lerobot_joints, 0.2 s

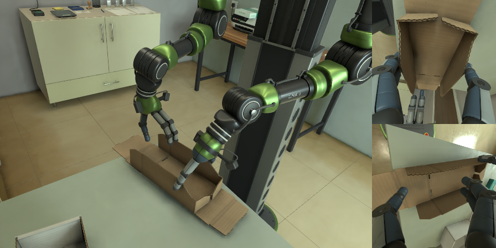R joints -8 -12 98 -13 -89 -81, 378 -138 84, 0 46 -89, 1 89 46, 107, tips 0 -63 146, 12 61 147, -12 61 147. L joints -26 -13 95 -8 -40 -142, 411 29 77, 0 -29 -96, 100 2 -1, 120, tips 0 69 148, 12 -68 148, -12 -69 148. Torso joints 826. Base. Camera 861 321 592, -67 -49 -56, -64 76 9
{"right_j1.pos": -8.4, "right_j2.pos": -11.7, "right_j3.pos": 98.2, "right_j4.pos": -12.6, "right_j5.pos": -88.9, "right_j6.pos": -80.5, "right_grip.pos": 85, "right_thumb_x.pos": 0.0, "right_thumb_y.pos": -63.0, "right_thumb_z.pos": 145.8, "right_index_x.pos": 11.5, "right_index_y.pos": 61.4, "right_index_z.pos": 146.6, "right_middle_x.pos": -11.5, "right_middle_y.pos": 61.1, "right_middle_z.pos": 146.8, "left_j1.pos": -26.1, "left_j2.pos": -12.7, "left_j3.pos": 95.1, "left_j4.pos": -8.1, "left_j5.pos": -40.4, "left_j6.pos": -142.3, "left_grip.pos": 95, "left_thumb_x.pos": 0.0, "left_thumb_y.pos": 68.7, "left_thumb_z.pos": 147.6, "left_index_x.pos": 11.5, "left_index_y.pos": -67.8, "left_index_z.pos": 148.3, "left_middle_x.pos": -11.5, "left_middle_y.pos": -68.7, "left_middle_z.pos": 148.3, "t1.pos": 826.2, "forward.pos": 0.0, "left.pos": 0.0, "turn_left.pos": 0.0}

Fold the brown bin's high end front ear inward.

{"right_j1.pos": 3.2, "right_j2.pos": -16.5, "right_j3.pos": 100.5, "right_j4.pos": -1.4, "right_j5.pos": -83.9, "right_j6.pos": -92.5, "right_grip.pos": 77, "right_thumb_x.pos": 0.0, "right_thumb_y.pos": -55.0, "right_thumb_z.pos": 145.8, "right_index_x.pos": 11.5, "right_index_y.pos": 53.4, "right_index_z.pos": 146.6, "right_middle_x.pos": -11.5, "right_middle_y.pos": 53.1, "right_middle_z.pos": 146.8, "left_j1.pos": -26.1, "left_j2.pos": -12.7, "left_j3.pos": 95.0, "left_j4.pos": -8.1, "left_j5.pos": -40.3, "left_j6.pos": -142.3, "left_grip.pos": 83, "left_thumb_x.pos": 0.0, "left_thumb_y.pos": 57.1, "left_thumb_z.pos": 150.6, "left_index_x.pos": 11.5, "left_index_y.pos": -56.9, "left_index_z.pos": 151.3, "left_middle_x.pos": -11.5, "left_middle_y.pos": -57.8, "left_middle_z.pos": 151.4, "t1.pos": 826.2, "forward.pos": 0.1, "left.pos": 0.0, "turn_left.pos": 0.0}
